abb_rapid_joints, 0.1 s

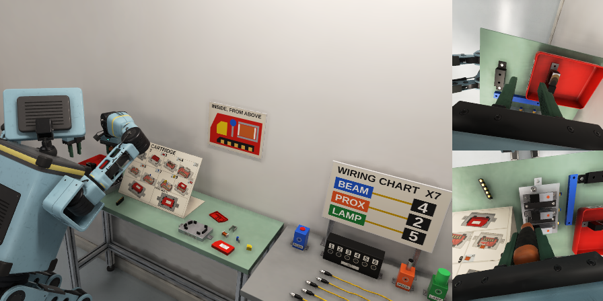R joints 155 12 -101 88 -58 88 64, 479 -9 185, 1 0 -100, -14 99 0, 29. L joints 135 55 -83 112 104 -103 -31, 464 269 132, 0 0 -100, 100 0 0, 40. Torso joints 337. Base. Camera -694 -1318 979, 81 44 -40, 50 -86 6
T_ROB_R: MoveAbsJ [154.8,12.2,-101.0,87.7,-58.3,88.3,63.8], vmax, fine, tool0;
T_ROB_R: g_MoveTo 28.9;
T_ROB_L: MoveAbsJ [134.9,55.1,-83.1,111.7,103.6,-103.3,-31.1], vmax, fine, tool0;
T_ROB_L: g_MoveTo 39.8;
Set_torso [337.3];
Set_base [0.0,0.0,0.0];

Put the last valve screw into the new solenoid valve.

T_ROB_R: MoveAbsJ [158.5,11.2,-106.1,87.9,-54.7,84.7,91.9], vmax, fine, tool0;
T_ROB_R: g_MoveTo 0.0;
T_ROB_L: MoveAbsJ [135.0,55.1,-83.0,111.5,103.7,-103.4,-31.2], vmax, fine, tool0;
Set_torso [336.0];
Set_base [-0.1,0.1,0.0];
